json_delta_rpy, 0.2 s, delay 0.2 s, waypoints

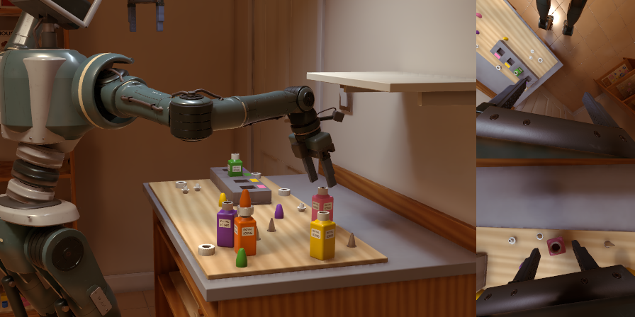R 359 -615 992, 33 -13 -94, -34 -94 1, 62. L 412 60 1359, 0 0 -100, 0 100 0, 110. Base. Camera -931 -1433 1320, 75 63 -18, 64 -77 0

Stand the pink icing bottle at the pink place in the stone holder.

{"right": {"position": {"x": 1.0, "y": 0.4, "z": -23.7}}, "left": {"position": {"x": -0.4, "y": -0.3, "z": -0.1}}, "base": {"forward": 0.1, "left": 0.1, "turn_left": 0.0}}
